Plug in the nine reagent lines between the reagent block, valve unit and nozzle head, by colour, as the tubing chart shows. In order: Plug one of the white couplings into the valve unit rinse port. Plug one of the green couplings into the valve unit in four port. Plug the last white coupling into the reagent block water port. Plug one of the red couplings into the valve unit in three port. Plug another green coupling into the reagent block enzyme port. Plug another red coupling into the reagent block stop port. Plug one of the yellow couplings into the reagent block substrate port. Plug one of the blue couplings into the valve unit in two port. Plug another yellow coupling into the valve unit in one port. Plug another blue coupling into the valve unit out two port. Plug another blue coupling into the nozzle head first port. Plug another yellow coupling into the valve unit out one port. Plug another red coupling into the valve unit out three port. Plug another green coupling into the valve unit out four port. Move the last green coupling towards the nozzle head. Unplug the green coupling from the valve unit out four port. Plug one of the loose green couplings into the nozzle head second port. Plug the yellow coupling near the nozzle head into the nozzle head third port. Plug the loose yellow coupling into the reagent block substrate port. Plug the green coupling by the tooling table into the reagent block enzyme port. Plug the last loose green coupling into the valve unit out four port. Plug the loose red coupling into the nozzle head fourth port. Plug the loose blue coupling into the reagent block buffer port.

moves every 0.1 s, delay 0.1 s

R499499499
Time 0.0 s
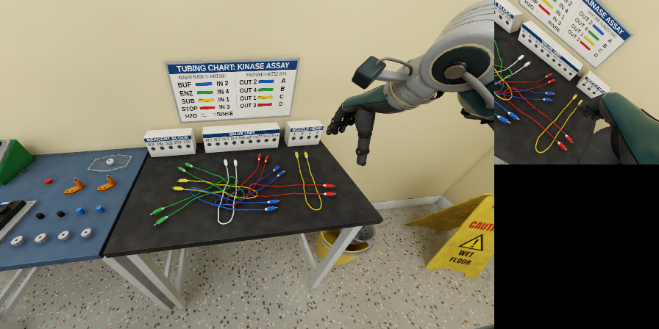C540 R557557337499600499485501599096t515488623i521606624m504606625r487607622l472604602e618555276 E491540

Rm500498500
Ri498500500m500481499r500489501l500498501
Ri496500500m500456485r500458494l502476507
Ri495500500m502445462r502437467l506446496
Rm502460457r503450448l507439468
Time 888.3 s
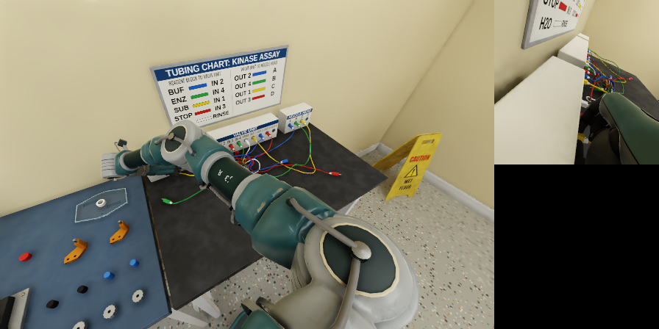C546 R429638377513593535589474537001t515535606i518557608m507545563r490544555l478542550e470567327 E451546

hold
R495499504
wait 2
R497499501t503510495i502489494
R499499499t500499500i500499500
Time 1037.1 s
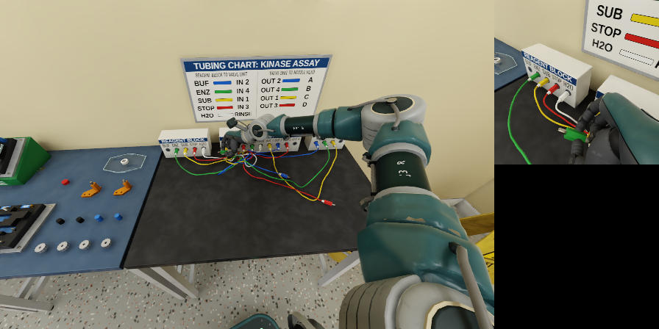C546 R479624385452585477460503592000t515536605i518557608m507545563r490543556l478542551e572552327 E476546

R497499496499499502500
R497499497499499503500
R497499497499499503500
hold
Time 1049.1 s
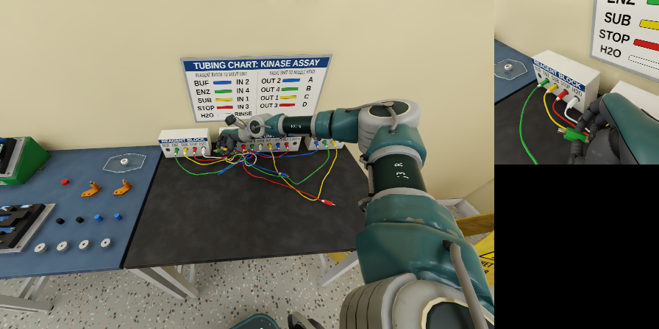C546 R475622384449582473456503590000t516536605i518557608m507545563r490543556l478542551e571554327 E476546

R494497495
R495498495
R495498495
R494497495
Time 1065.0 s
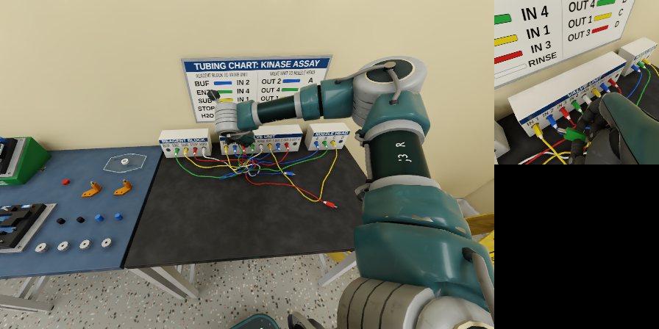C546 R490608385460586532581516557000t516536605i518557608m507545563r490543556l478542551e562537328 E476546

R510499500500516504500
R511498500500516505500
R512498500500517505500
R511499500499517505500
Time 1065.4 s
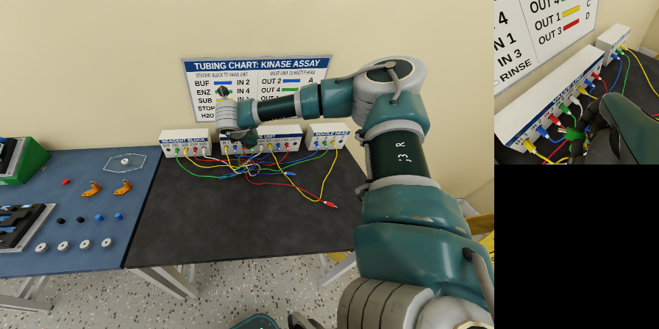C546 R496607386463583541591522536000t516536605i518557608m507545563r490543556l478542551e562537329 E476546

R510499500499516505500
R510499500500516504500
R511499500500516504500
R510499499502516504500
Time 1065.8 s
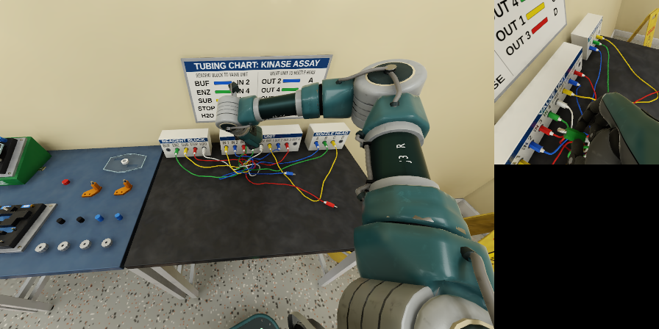C546 R500607387469581549595529513000t516536605i518557608m507545563r490543556l478542551e562538329 E476546

R509500499504515504500
R508500499506514504500
R508501499506514504500
R508501499505515503500
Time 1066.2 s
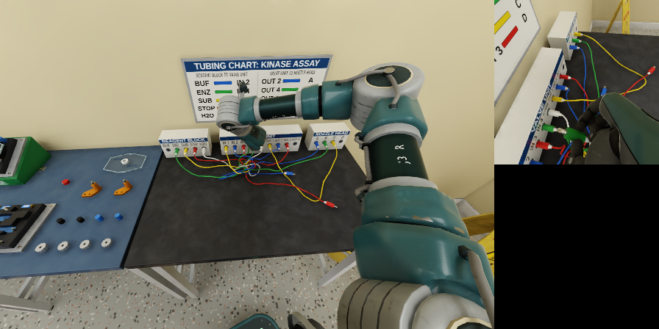C546 R505607388476576560593535494000t516536605i518557608m507545563r490543556l478542551e562540329 E476546

R508501499505515503500e497500501
R508500499506515503500
R508500499506515503500
R508501499505514504500
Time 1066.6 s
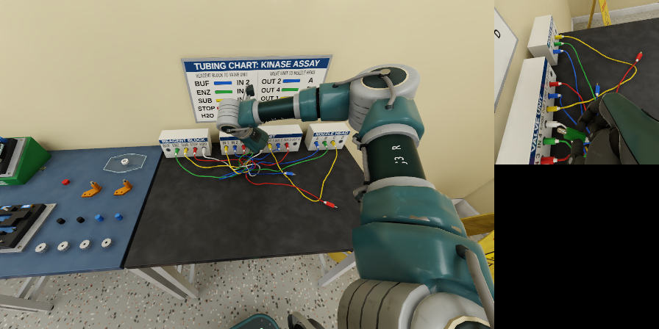C546 R509608388487570570588540476000t516536605i518557608m507545563r490543556l478542551e561540329 E476546

R508501500505514504500
R509501500506515503500
R508501499506515503500
R508500499506514504500
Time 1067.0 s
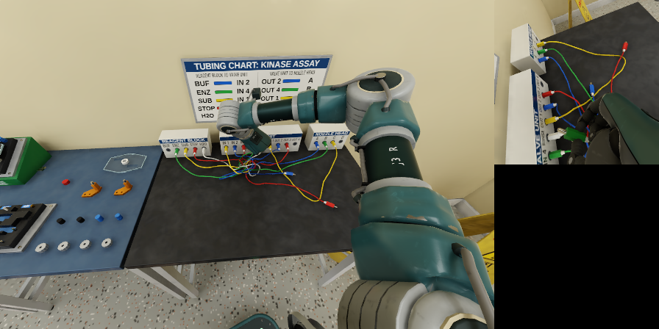C546 R513608389499564577579547462000t516536605i518557608m507545563r490543556l478542551e561542330 E476546

R508500499506514503500
R509501500506514501500
R508502500506513499500
R508502500507513498500e491499502
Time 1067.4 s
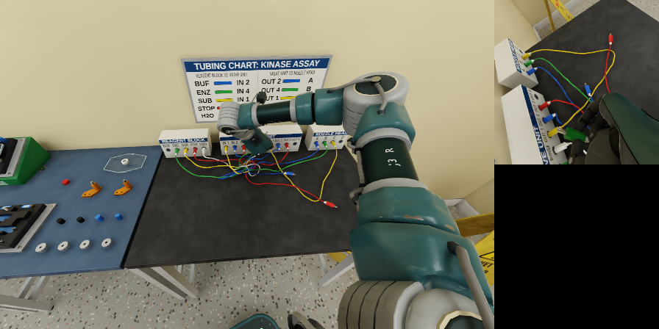C546 R518609390514557581569554451000t516536605i518557608m507545563r490543556l478542551e559544331 E476546

R509501500508513498500e490498502
R509500500508513498500e491500502
R509501500507513498500
R509502500507513498500
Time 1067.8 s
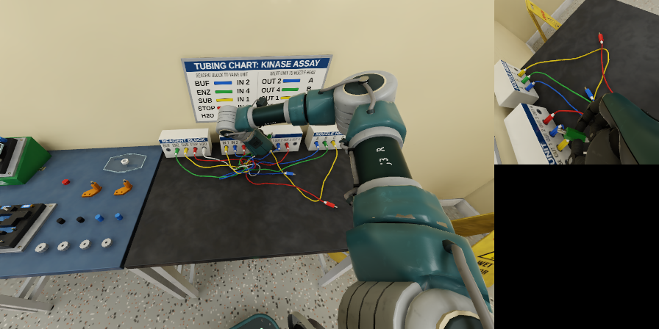C546 R522609390531547583560557445000t516536605i518557608m507545563r490543556l478542551e555544332 E476546

R509502500507513497500
R508501500507512497500
R508501500507512498500
hold
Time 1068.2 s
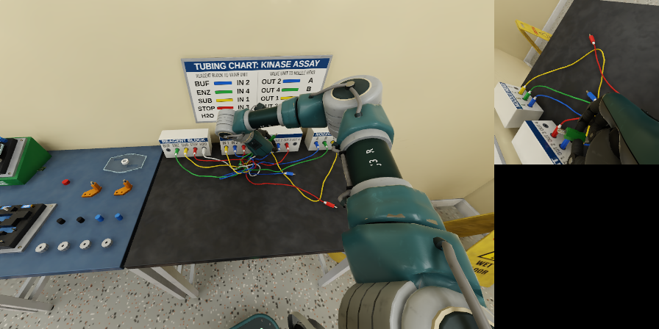C546 R527610391548537579552561440000t515536605i518557609m507545563r490543556l478542551e552547332 E476546

R502500499502503500500
hold
hold
R499499498
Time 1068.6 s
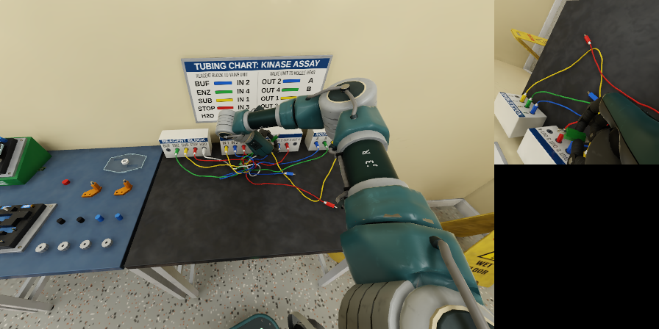C546 R528610391552535578549563439000t515536605i518557608m507545563r490543556l478542551e551547332 E476546

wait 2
R501498499
R502497499
R504496498
R504495498
R504495499
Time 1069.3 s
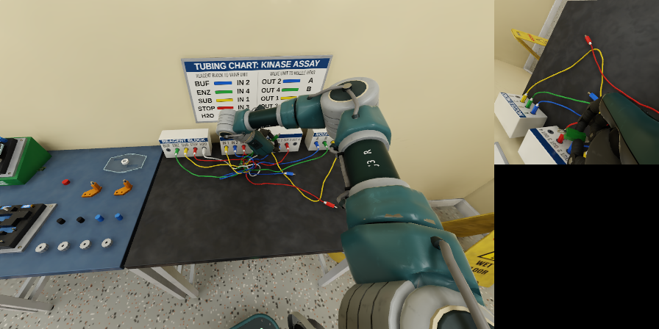C546 R529609391552535578549563440000t515536605i518557609m507545563r490543556l478542551e553546332 E476546

R503496499
R504496498
R504496498
R504495498
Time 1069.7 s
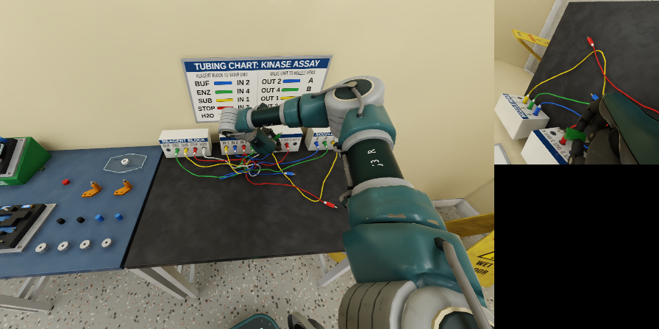C546 R531608391552535578549563439000t515536605i518557609m507545563r490543556l478542551e555545332 E476546

R503495498
R503496499
R503497499
R504496499
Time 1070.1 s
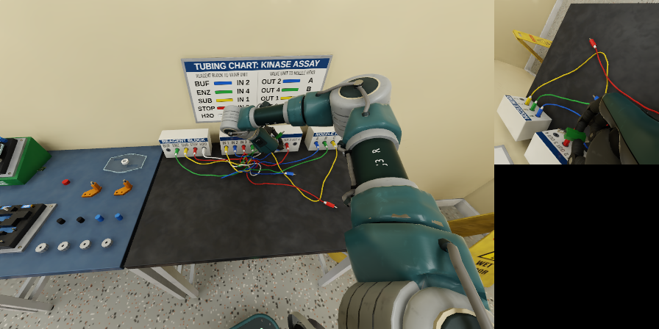C546 R532606391552535578549563439000t515536605i518557609m507545563r490543556l478542551e556545331 E476546

R504496498
R504496498
R503496498
R503495498
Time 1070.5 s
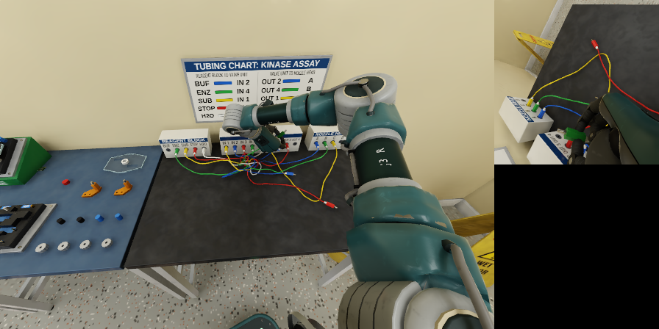C546 R534605391552535578549563439000t515536605i518557609m507545563r490543556l478542551e558544331 E476546

R503495499
R504495499
R504496498
R504496498
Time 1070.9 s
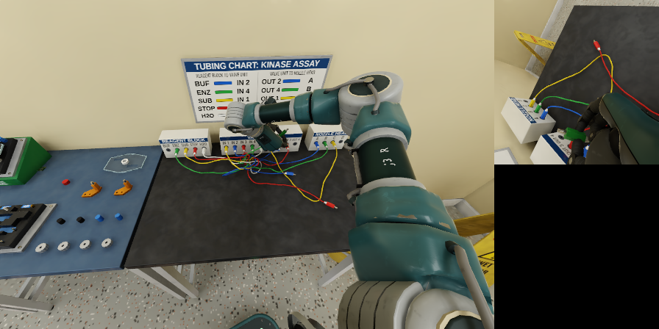C546 R536603391552535578549563439000t515536605i518557609m507545563r490543556l478542551e560543330 E476546

R503496498
R503496498
R503496498
R504495499
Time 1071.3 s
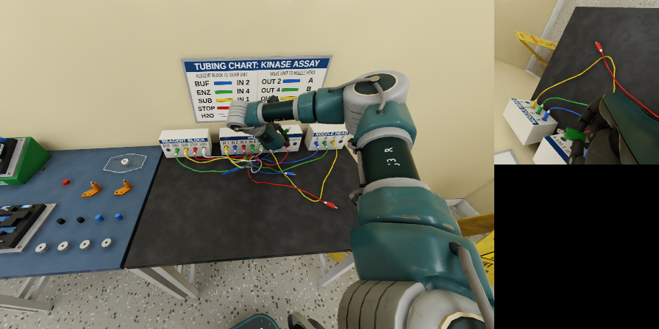C546 R537602390552535578549563439000t515536605i518557609m507545563r490543556l478542551e561543330 E476546

R504495499
R504496498
R503496498
R503496498
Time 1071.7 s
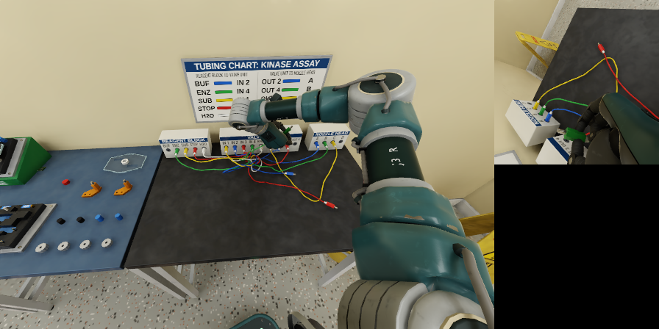C546 R539601390552535578549563439000t515536605i518557609m507545563r490543556l478542551e563542329 E476546

R504496499
R504496499
R504496498
R503495498
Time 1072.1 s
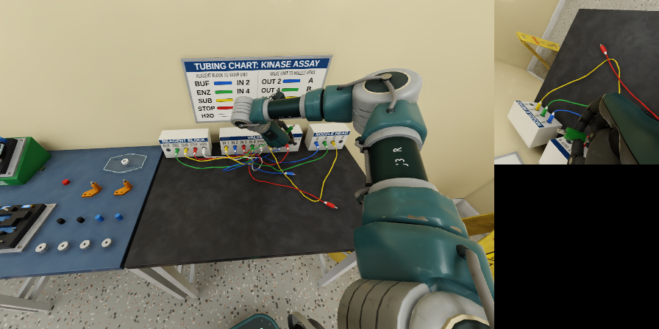C546 R541599390552535578549563439000t515536605i518557609m507545563r490543556l478542551e564541329 E476546

R503495498
R503496498
R504496498
R504496499
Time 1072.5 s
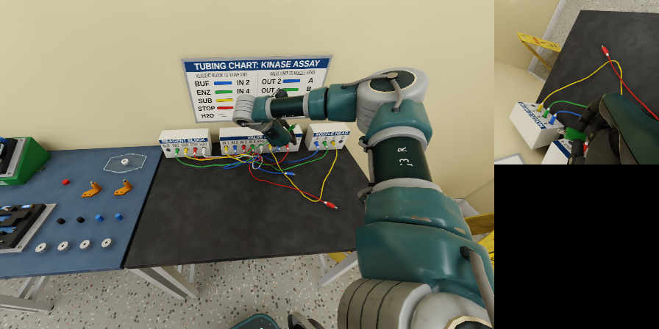C546 R542598390552535578549563439000t515536605i518557609m507545563r490543556l478542551e566541328 E476546

R504496499
R504496498
R504495498
R504495498
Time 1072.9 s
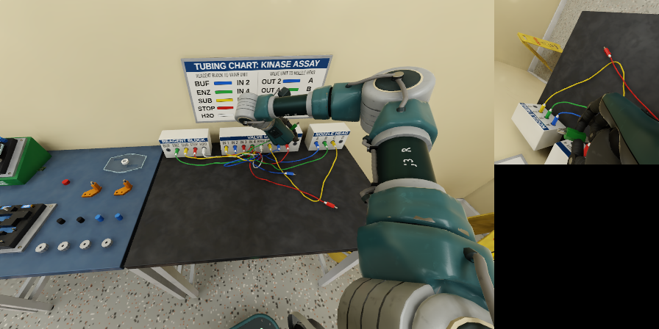C546 R544597390552535578549563439000t515536605i518557608m507545563r490543556l478542551e568540327 E476546

R503496498
R503496498
R504495499
R505495499
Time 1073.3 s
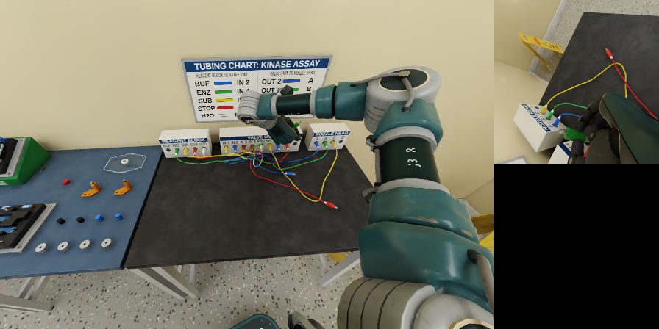C546 R545595390552535578549563439000t515536605i518557609m507545563r490543556l478542551e569540326 E476546

R505495498
R504496498
R504496498
R504495498
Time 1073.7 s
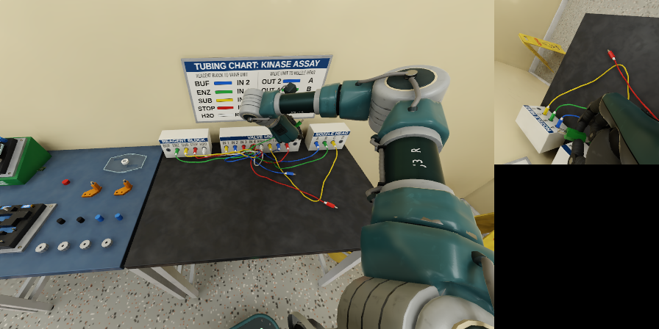C546 R547594390552535578549563439000t515536605i518557609m507545563r490543556l478542551e571539326 E476546

R505495499
R505495499
R505495498500500499500
R504495498
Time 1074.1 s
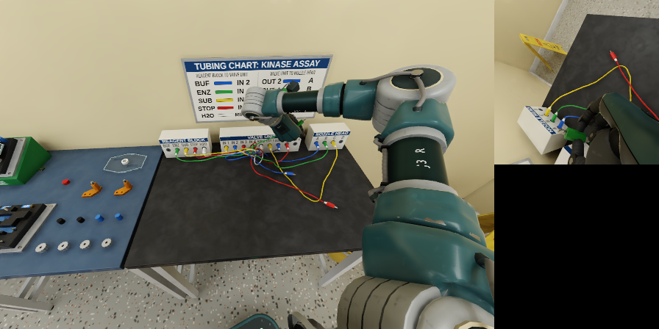C546 R549593390552535578549563439000t515536605i518557609m507545563r490543556l478542551e572539325 E476546

R505495498
R505495498
R505495498
R498500498
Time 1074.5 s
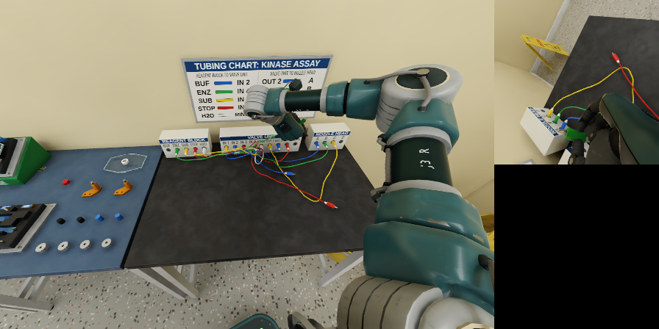C546 R550591390552535578549563439000t515536605i518557609m507545563r490543556l478542551e574538324 E476546

hold
hold
R501499499
hold
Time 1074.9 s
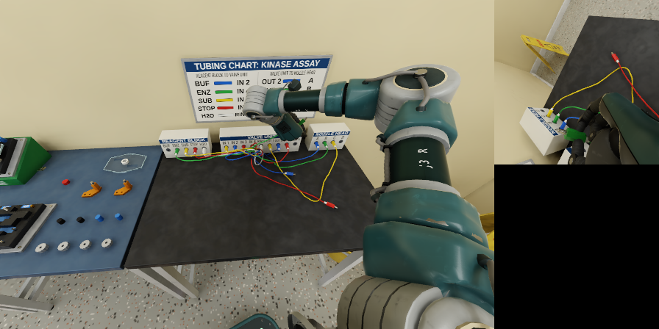C546 R549592390552535578549563439000t515536605i518557609m507545563r490543556l478542551e573539325 E476546

hold
Rt505519490i505479484
hold
hold
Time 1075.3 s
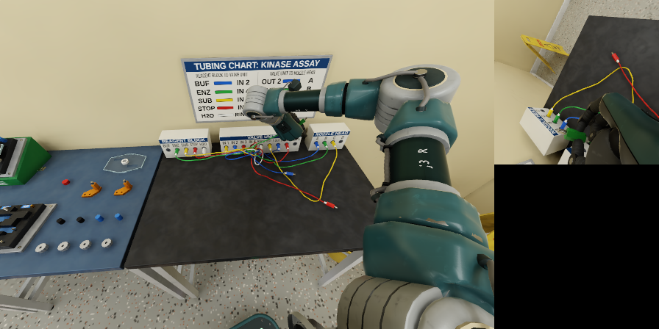C546 R550592390552535578549563439000t515536605i518557608m507545563r490543556l478542551e573539325 E476546

R501498498
R502498498
R503497498
R503497498
R503497498
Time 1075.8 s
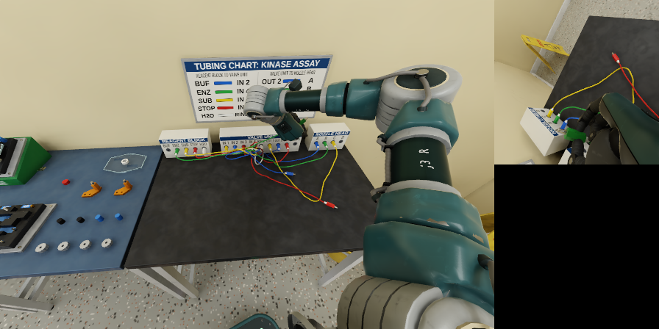C546 R550591390552535578549563439000t515536605i518557608m507545563r490543556l478542551e573538324 E476546

R503497499
R503497499
R503496498
R503496498
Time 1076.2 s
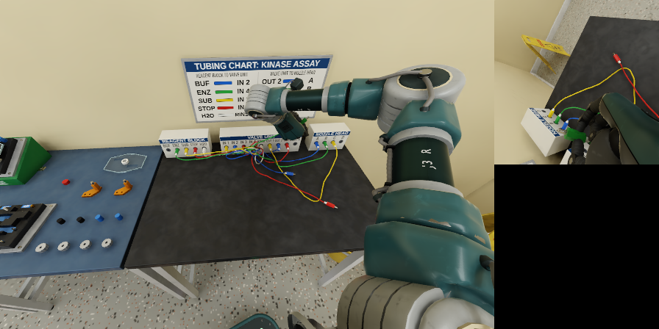C546 R551591390552535578549562439000t515536605i518557608m507545563r490543556l478542551e574538324 E476546

R503496498
R504497498
R504497498
R504496498
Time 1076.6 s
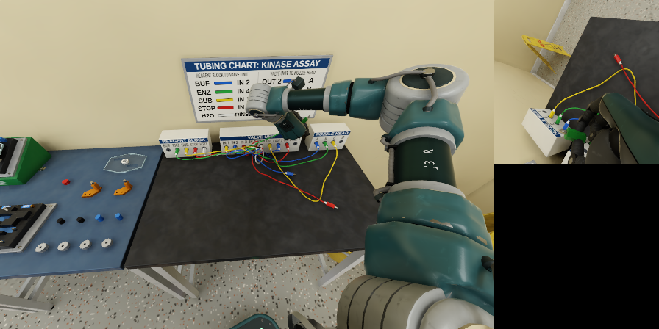C546 R552590390552535578549562439000t515536605i518557608m507545563r490543556l478542551e575538324 E476546

R504496499
R504496499
hold
R499499498
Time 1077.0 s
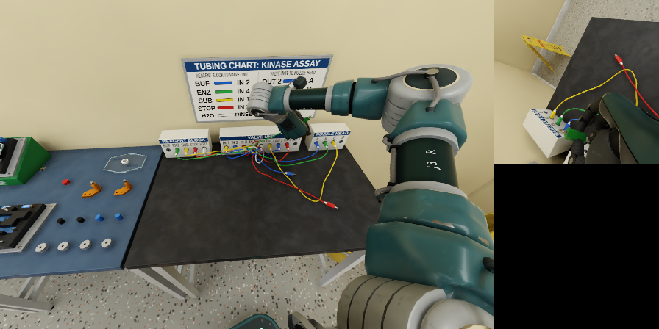C546 R553590390552535578549562439000t515536605i518557608m507545563r490543556l478542551e576538323 E476546

hold
hold
hold
hold
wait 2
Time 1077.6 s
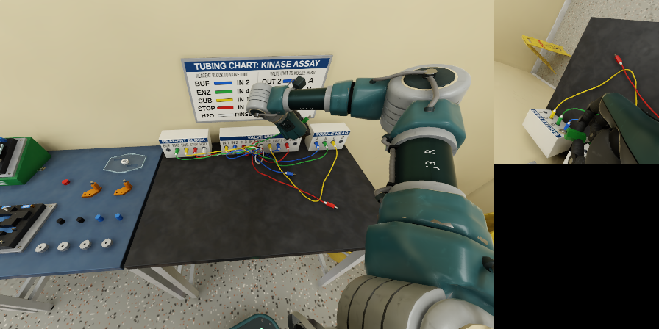C546 R552590390552535578549562439000t515536605i518557608m507545563r490543556l478542551e575538323 E476546

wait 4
R502498499
R503497499
R503496498
R503496498
hold
